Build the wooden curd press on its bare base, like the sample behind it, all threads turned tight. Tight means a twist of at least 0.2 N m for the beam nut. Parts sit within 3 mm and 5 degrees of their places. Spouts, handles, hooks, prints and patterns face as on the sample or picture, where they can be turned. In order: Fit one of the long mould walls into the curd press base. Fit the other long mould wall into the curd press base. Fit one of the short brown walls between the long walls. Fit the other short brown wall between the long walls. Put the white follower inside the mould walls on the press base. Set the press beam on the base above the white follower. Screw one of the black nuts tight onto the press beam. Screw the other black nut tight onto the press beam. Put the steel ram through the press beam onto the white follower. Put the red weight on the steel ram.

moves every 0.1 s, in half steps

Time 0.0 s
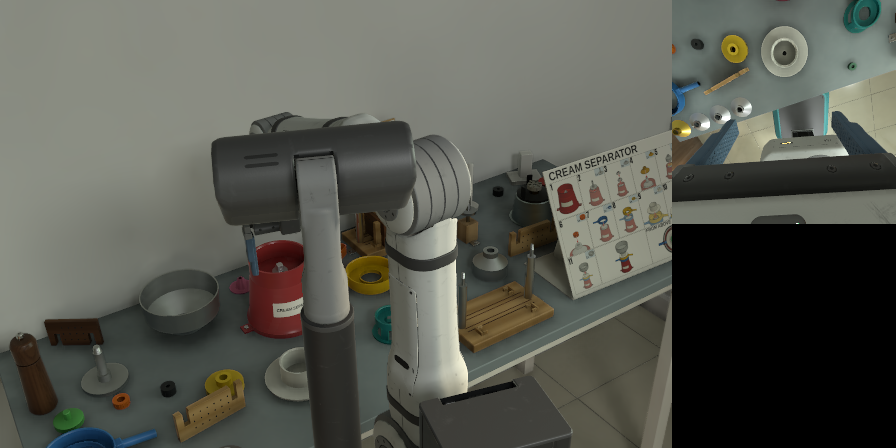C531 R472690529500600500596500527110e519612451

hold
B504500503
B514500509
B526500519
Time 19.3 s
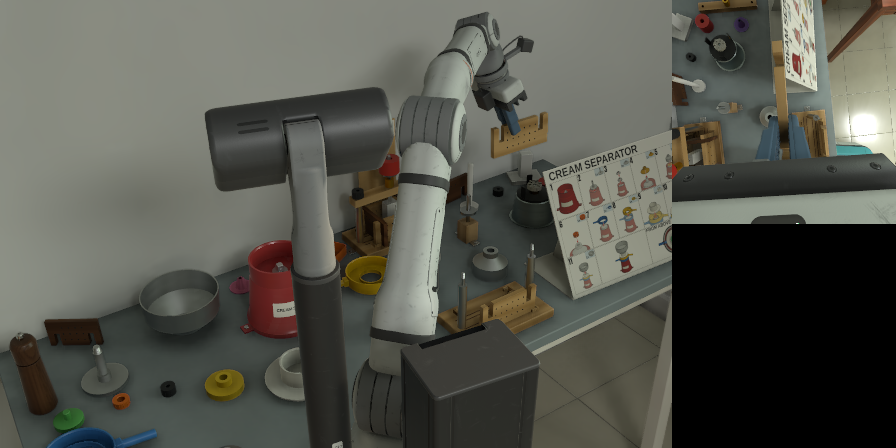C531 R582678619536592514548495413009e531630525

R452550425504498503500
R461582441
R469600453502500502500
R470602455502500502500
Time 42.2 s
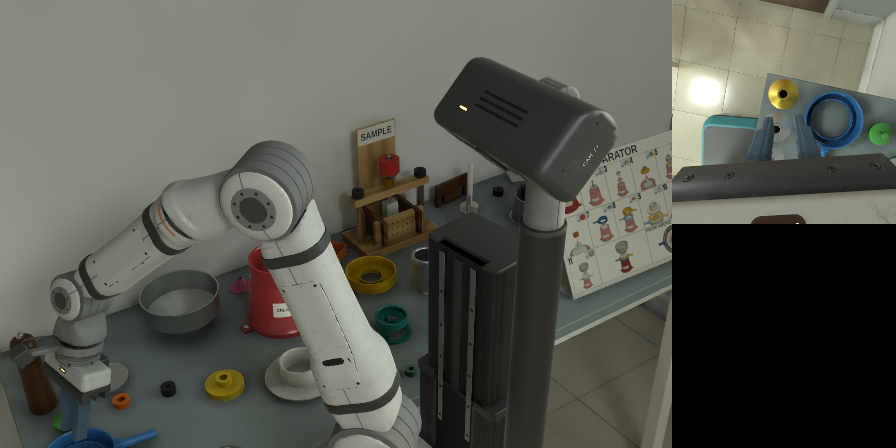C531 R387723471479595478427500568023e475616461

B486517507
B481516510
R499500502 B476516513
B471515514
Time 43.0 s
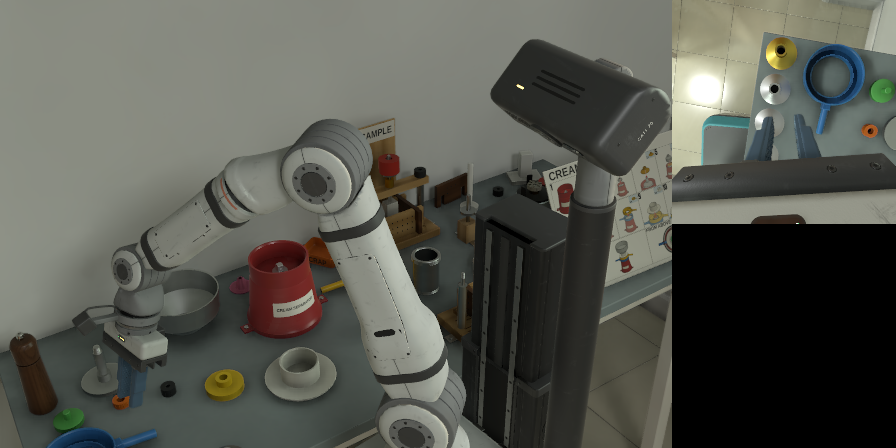C531 R407723489478595478429500571023e495616476

B450511513
B447510512
B445509512
B442508511
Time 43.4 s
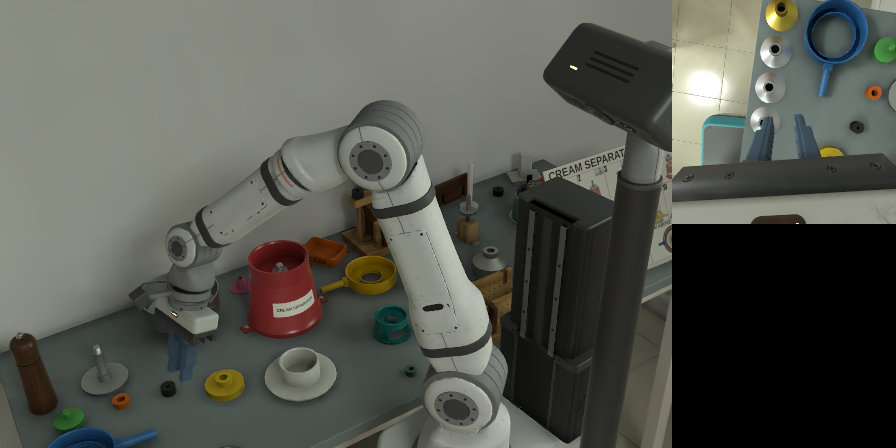C531 R426723503478595478430500572023e513616489

B440507511
B438507511
B438506511
B437505511
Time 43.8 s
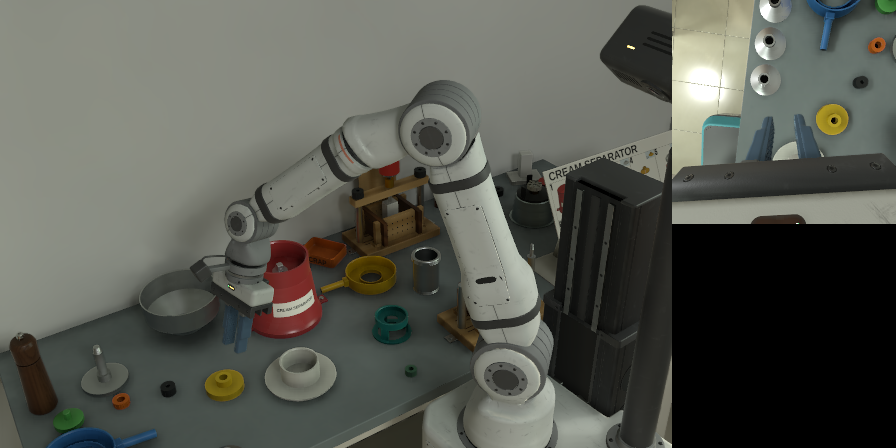C531 R447723519477595479431500573023e534616503

B436504510
B436504508
B437503506
B438503505
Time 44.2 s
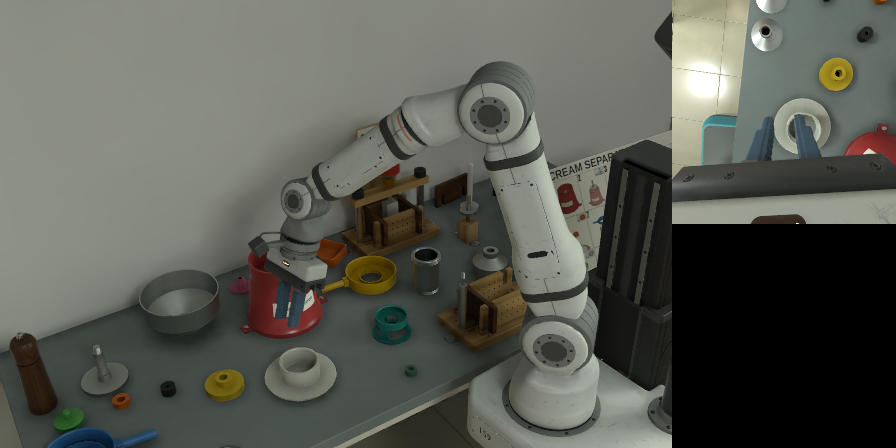C531 R469723535477595479432500573023e555616518

B439502504
B441502504
B444502503
B447502502
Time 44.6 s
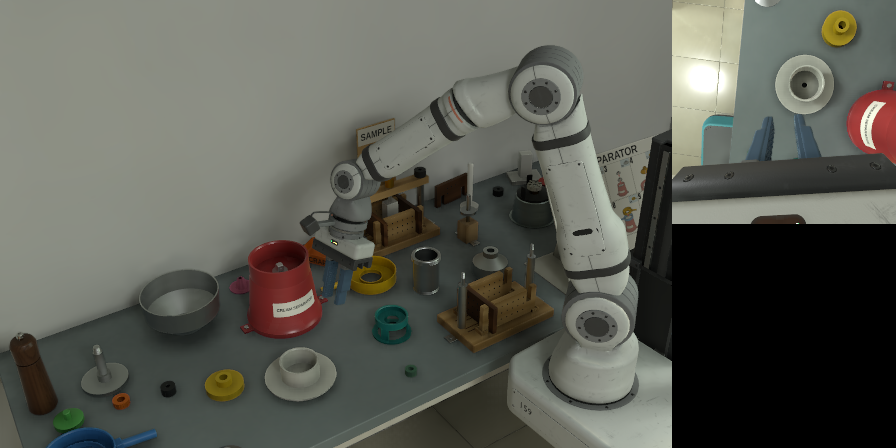C531 R489723549477595479433500574023e576616532

B451501502
B454501503
B457501502
B461501501
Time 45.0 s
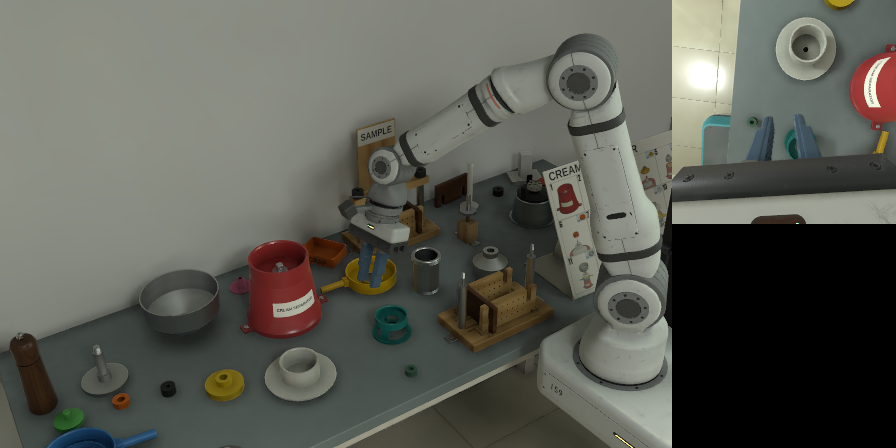C531 R506723561477595479433500574023e592616543

B466501502
B471501502
B476501503
B481501503
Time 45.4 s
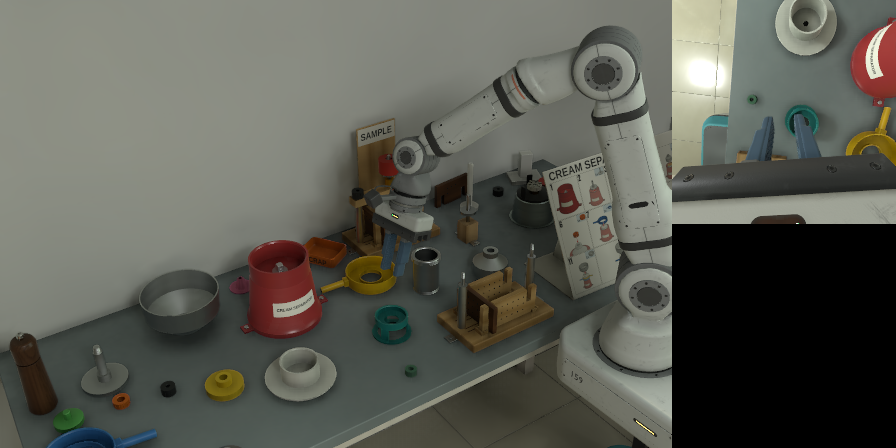C531 R515723568477595479434500575023e602616550

B486501503
B492501503
hold
hold
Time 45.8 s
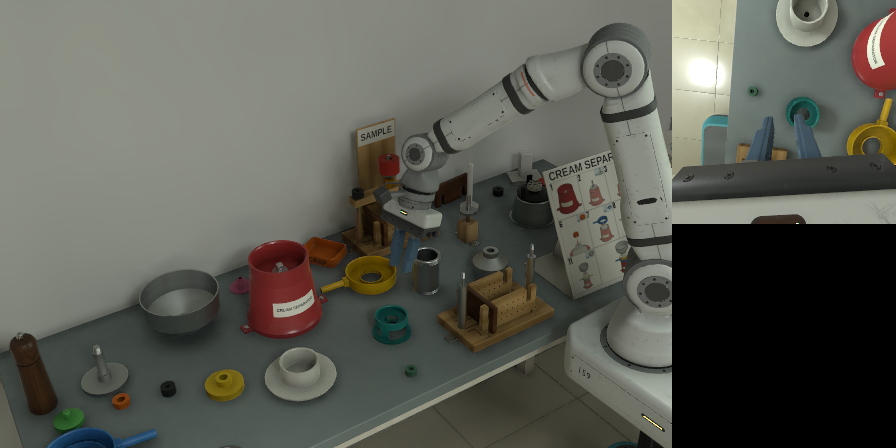C531 R520723570477595479434500575023e606616552

hold
hold
R507500525503500499511 B500500500
R514500551506502496500
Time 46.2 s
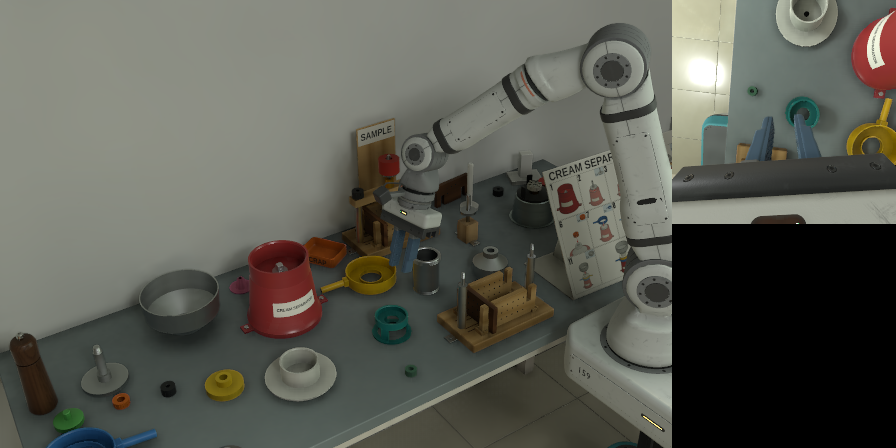C531 R520723572477595480434499575023e606616552

R522500583509504493500
R528498600513504490500
R533498611513504490500
R533498615513504490500
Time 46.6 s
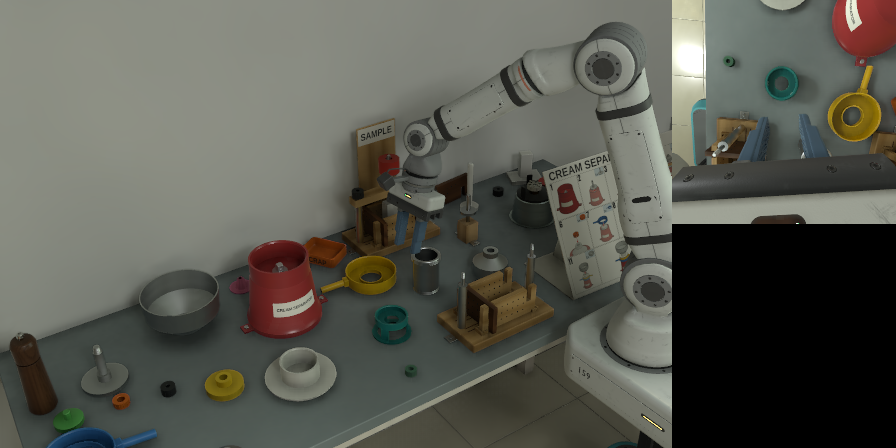C531 R525723591482598488436498576034e605617557

R534500618515504489500
R532500617515504489500
R533500615515504489500
R532498617515504489500
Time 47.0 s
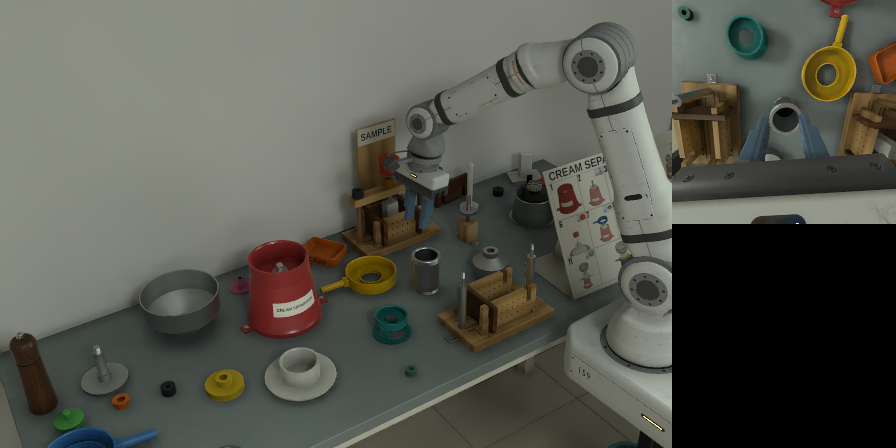C531 R531723611488599496437496578034e603620564

R534498618515504489500
R534498618515504489500
R532498617515504489500
R532498617515504489500
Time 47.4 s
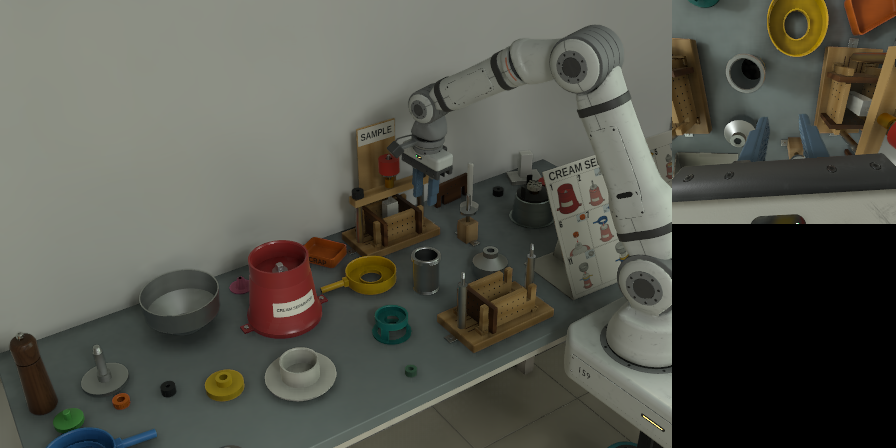C531 R539723638497600507439492579034e600624573

R532498617515504491500
R532498617515504491500
R533498615515504489500
R533498615515504489500
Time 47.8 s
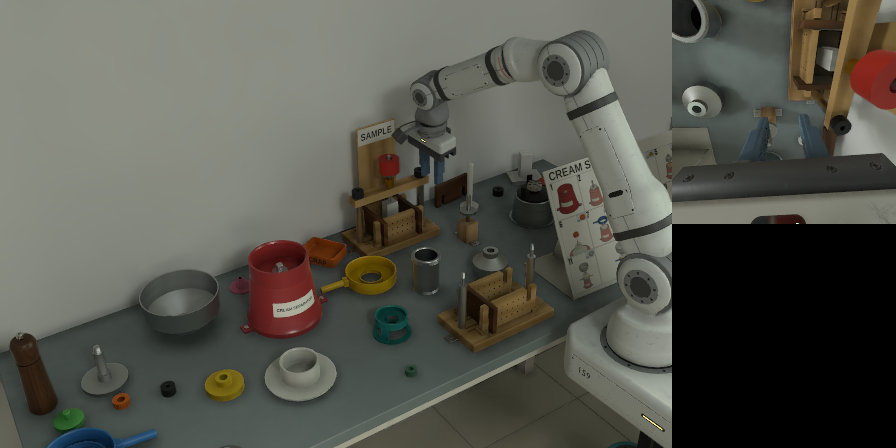C531 R546722662504599517441489580034e598629584

R533502615515504489500
R531510614515504491500
R528532606513502490500
R526552599513502490500
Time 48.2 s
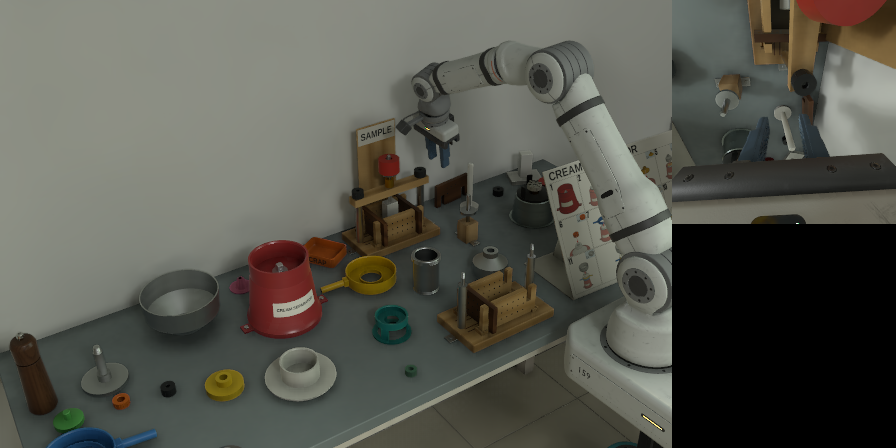C531 R552724682510596525442486580034e595638596

R526564595512502492500
R525568592514504493500
R525570588512504492500
R520570577511502494500
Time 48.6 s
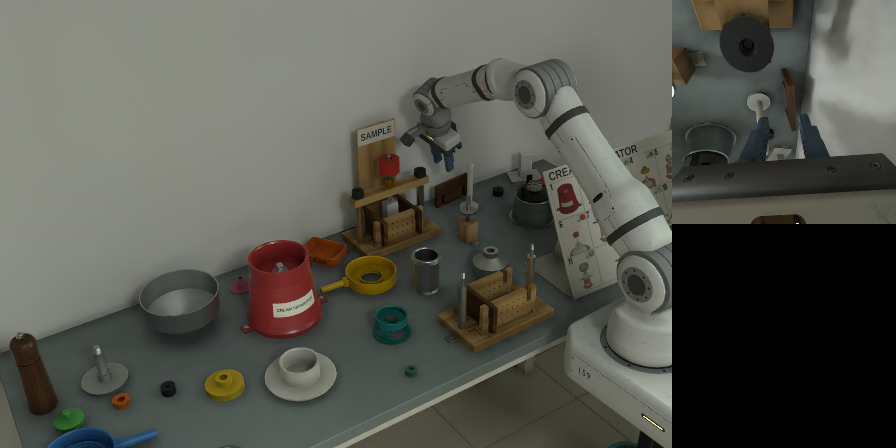C531 R559739704518593533443483580034e592651609

R514562555509500495500
R509550532
R502528512
hold
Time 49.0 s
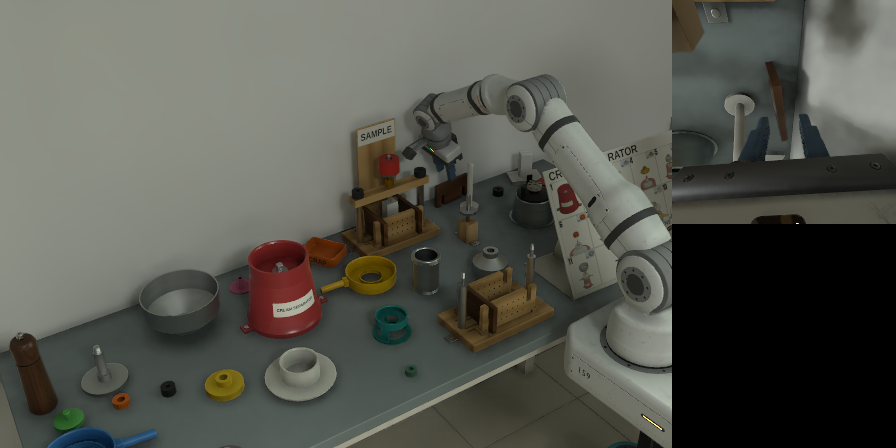C531 R561749712520591536442482580034e591660615

hold
R498500499
R500504500
R503514503
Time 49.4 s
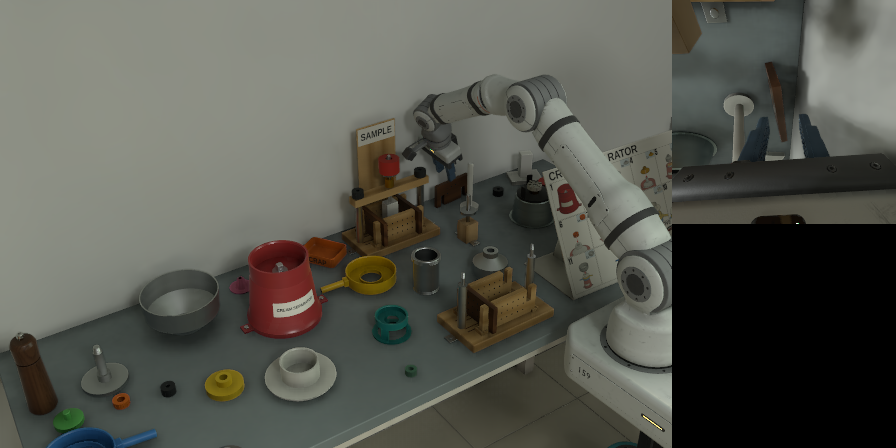C531 R561749712520591536442481580034e591660615

R509524506
R507530505
R503528503
R502526501
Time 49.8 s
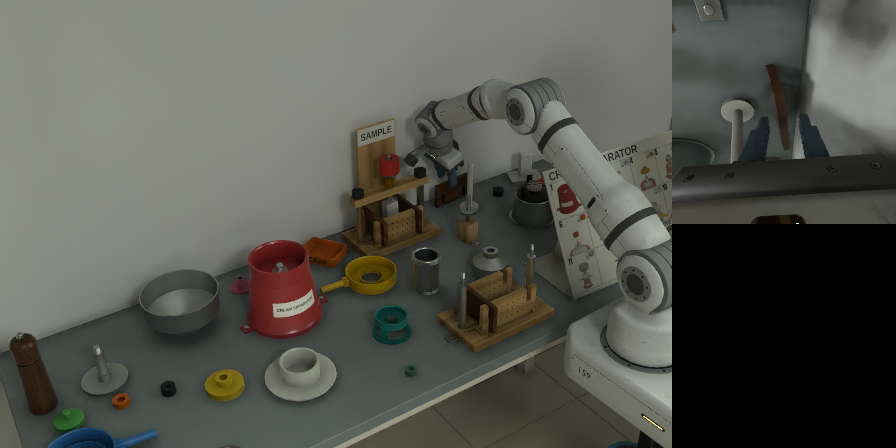C531 R562754713520591536442481580034e591663616

R502524501
R500516500
hold
hold
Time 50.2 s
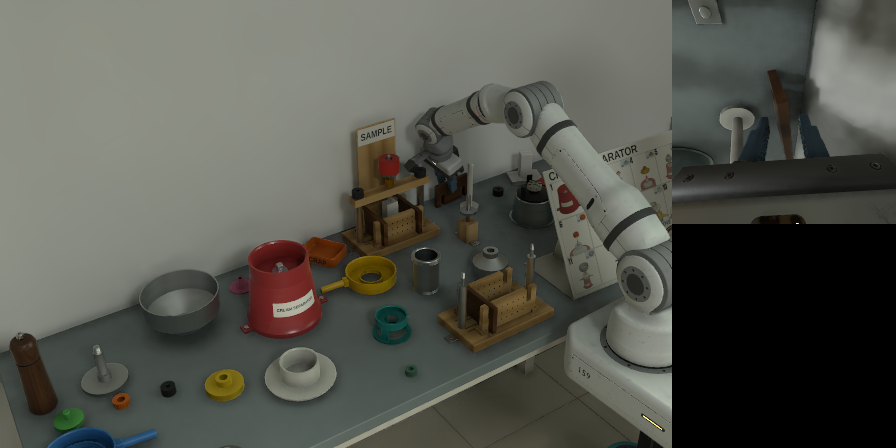C531 R562758713520591536442481580034e591664617

R500498500500500500466
hold
hold
hold
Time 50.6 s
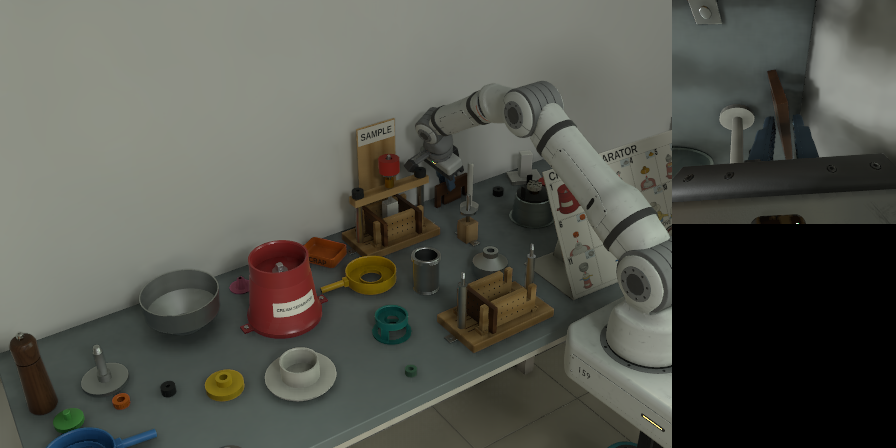C531 R562758713520591536442481580016e591664617

hold
hold
hold
hold
R501476498
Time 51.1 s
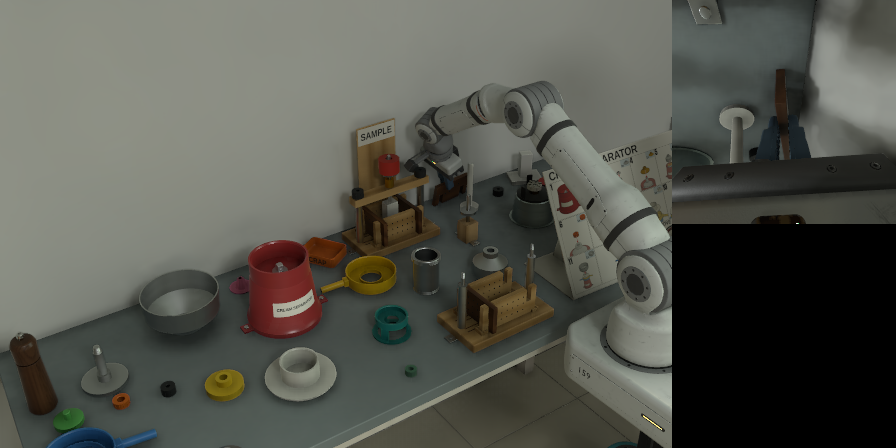C531 R562758713520591536442481580009e591664617

R501448498
R502416496
R501400492500504500500
R502390484500508500500
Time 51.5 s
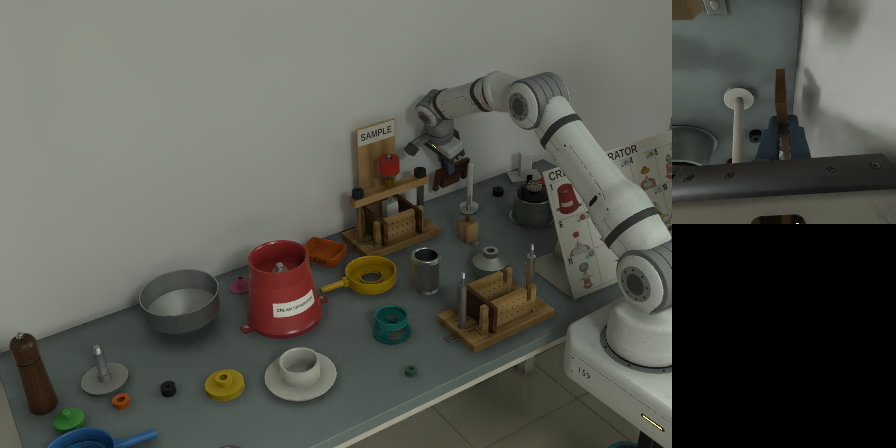C531 R562743712520591536443481580009e593657614

R505388472500512500500
R508392458497516501500
R511400446497522501500
R514418434496528500500
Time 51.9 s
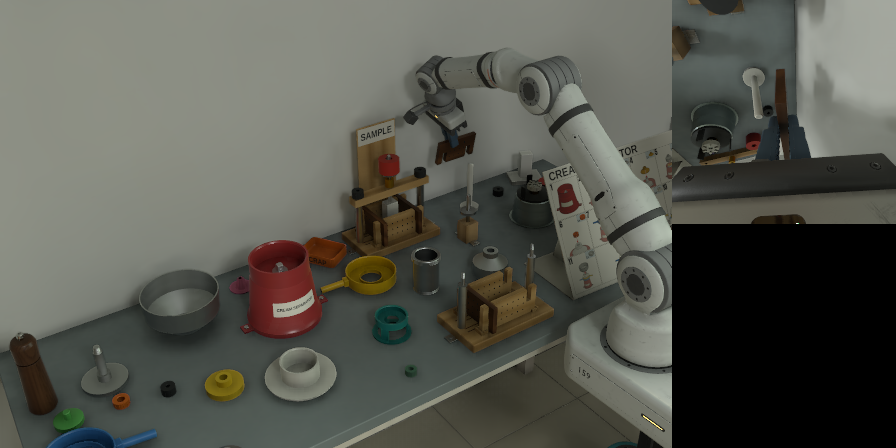C531 R564722704523592533452481586009e595646606

R514440424496532500500
R516466414496534500500
R519486406494538500500
R518498402494540500500
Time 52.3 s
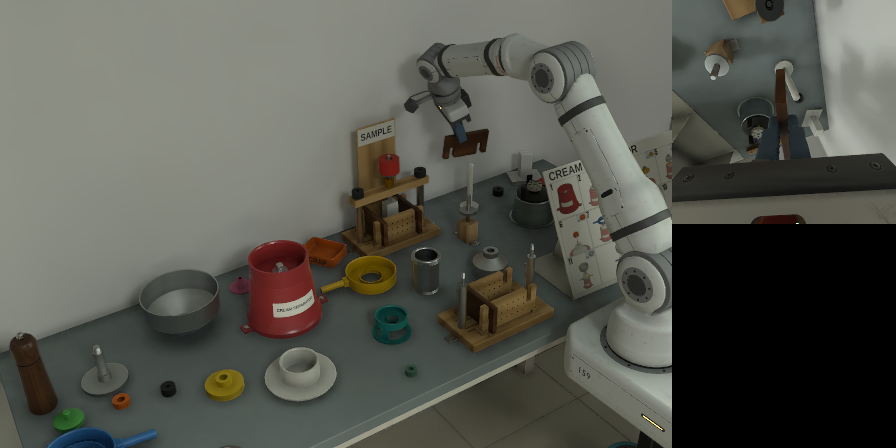C531 R567713690529592525471483594009e598637596

R517500401493540501500
R517500401495540502500
R518500402495540502500
R516500403494540500500
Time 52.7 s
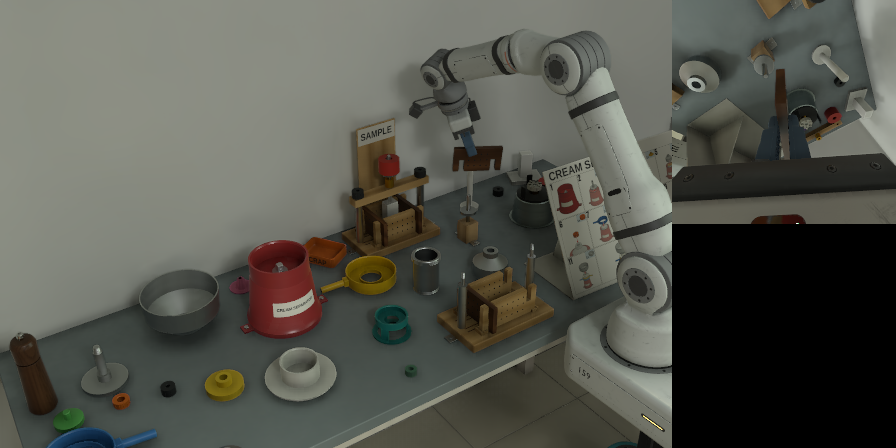C531 R570713670533593513498487599009e601629587

R516498403493540501500
R516498403493540501500
R517498401493540501500
R515500400494540500500
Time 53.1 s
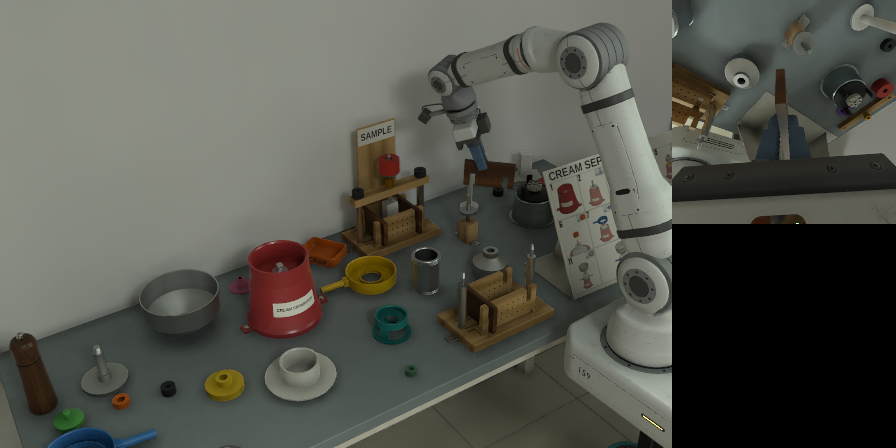C531 R574712648534594498529491595009e605624578

R514500402496540500500
R514498402495540502500
R514498402495540502500
R514498402493540501500
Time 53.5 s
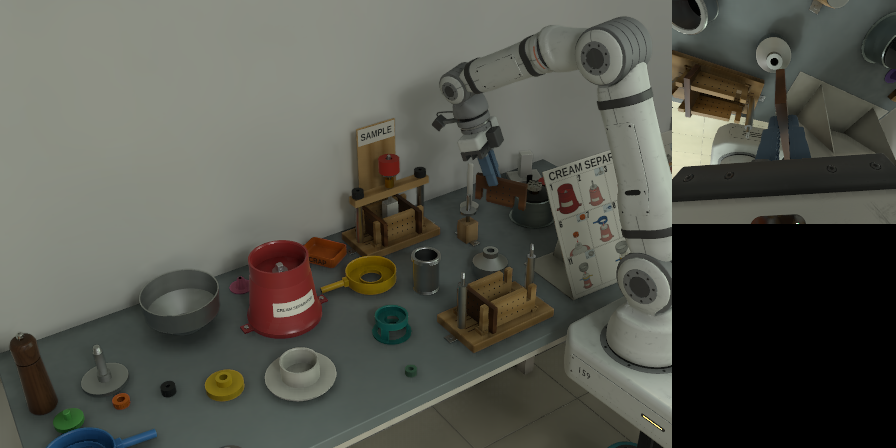C531 R577712628531594486555494584009e611618568

R513498404493540501500
R513498404493540501500
R513504404495540502500
R512524408496538500500
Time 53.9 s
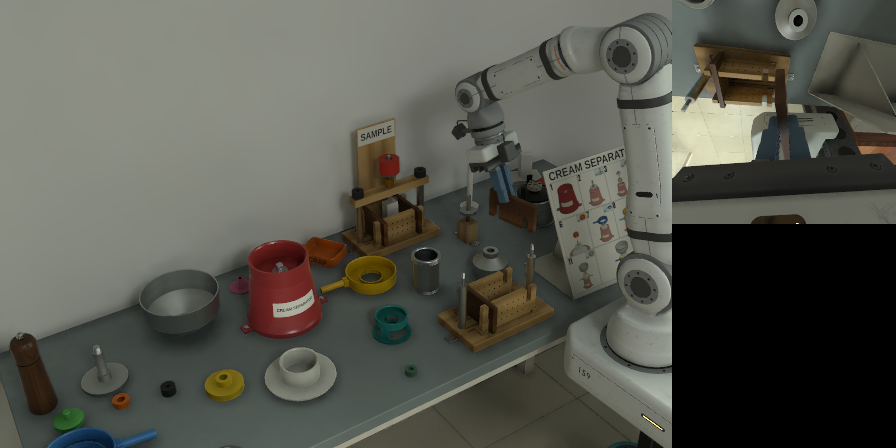C531 R579712608524594475576498565009e618615558

R510548418496534500500
R505576446496522500500
R502590473497512501500
R501582492
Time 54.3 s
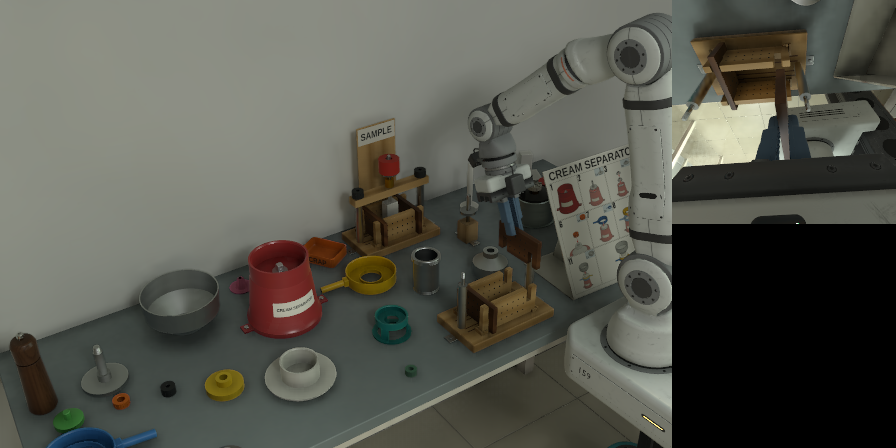C531 R581725596519593469586499552009e618615557

R501560498
R500530500
R499510502
hold
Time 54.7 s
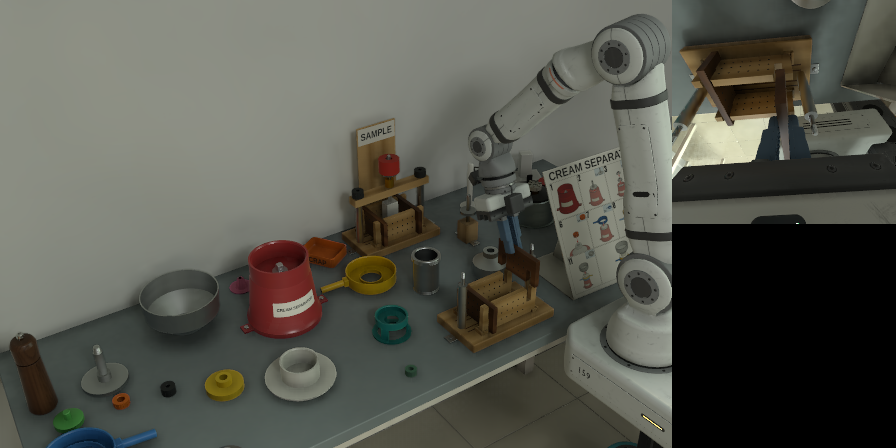C531 R581734596519593469586500551009e615616561

hold
hold
R496506498
R494514498497500501500
R496518498
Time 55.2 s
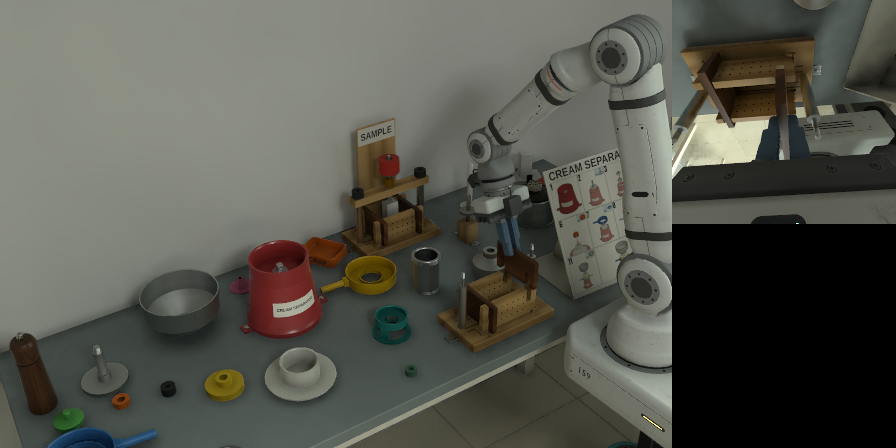C531 R580735595519593468586500551009e614616562

R500520500
R500526500
R500532500
R500538500
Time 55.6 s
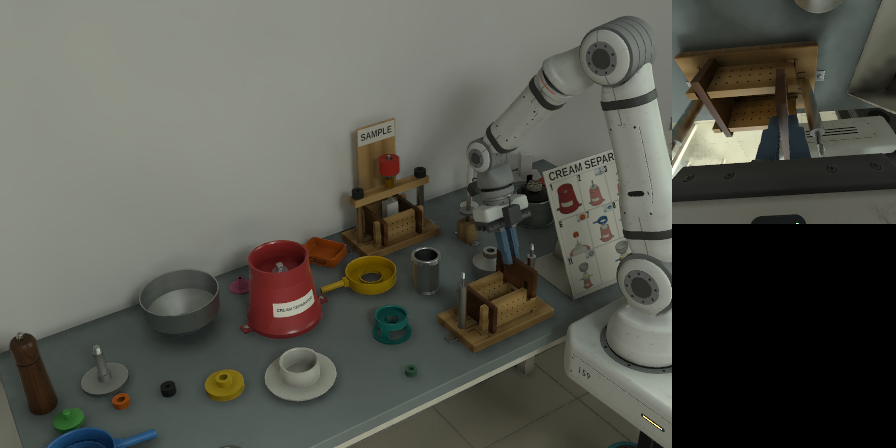C531 R580741596519593468586501551009e611618566

R500542500
R500544500
R500540500
R500532500
